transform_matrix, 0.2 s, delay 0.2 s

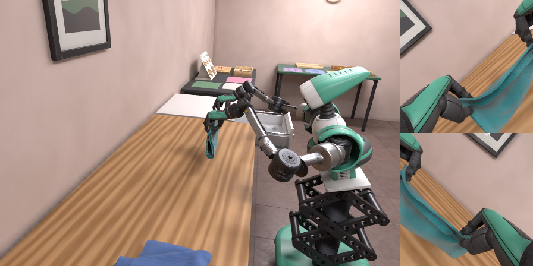R 640 -121 1009, 32 9 -94, 91 24 33, 2, tips 15 32 125, 24 46 124, 4 50 126, -10 43 56, -22 41 51. L 641 116 1010, 32 -7 -95, -92 21 -33, 4, tips 15 -30 125, 25 -49 125, 5 -51 126, -10 -43 56, -22 -42 51. Base. Camera 444 1404 1540, 17 -91 -39, -98 -20 3
right matrix: -0.257 0.913 0.316 0.640 0.967 0.240 0.089 -0.121 0.006 0.329 -0.944 1.009; gripper: 0.002; thumb: 0.015 0.032 0.125; index: 0.024 0.046 0.124; middle: 0.004 0.050 0.126; ring: -0.010 0.043 0.056; little: -0.022 0.041 0.051
left matrix: -0.221 -0.922 0.319 0.641 -0.975 0.210 -0.068 0.116 -0.005 -0.326 -0.945 1.010; gripper: 0.004; thumb: 0.015 -0.030 0.125; index: 0.025 -0.049 0.125; middle: 0.005 -0.051 0.126; ring: -0.010 -0.043 0.056; little: -0.022 -0.042 0.051
base: 0.000 0.000 0.000

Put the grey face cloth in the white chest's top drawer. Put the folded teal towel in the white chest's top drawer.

right matrix: -0.257 0.913 0.317 0.640 0.967 0.240 0.090 -0.122 0.006 0.329 -0.944 1.009; gripper: 0.000; thumb: 0.017 0.057 0.116; index: 0.021 0.040 0.121; middle: 0.005 0.039 0.120; little: -0.021 0.041 0.051
left matrix: -0.221 -0.921 0.320 0.641 -0.975 0.211 -0.067 0.116 -0.006 -0.327 -0.945 1.010; gripper: 0.000; thumb: 0.017 -0.055 0.116; index: 0.021 -0.038 0.121; middle: 0.005 -0.040 0.120; little: -0.021 -0.042 0.051
base: -0.017 -0.098 0.003
